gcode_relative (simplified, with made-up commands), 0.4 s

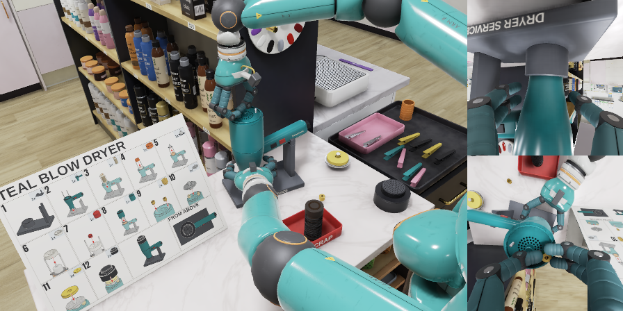R 584 -293 247, 1 0 -100, 37 93 1, 5, tips 0 -12 130, 12 6 128, -12 14 131. L 570 -313 85, 50 -80 -34, 85 53 1, 74, tips 0 46 145, 12 -45 147, -12 -45 147. Base. Camera 197 410 735, 40 -69 -60, -89 -45 -8

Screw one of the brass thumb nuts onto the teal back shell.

T1 G91 G1 X0.8 Y1.9 Z-0.2 A0.2 B0.1 C-26.4 S0.0
T1 M100 (middle) 0.0 -1.2 -1.8
T2 G91 G1 X0.0 Y0.0 Z0.0 A0.0 B0.0 C0.0 S74.5
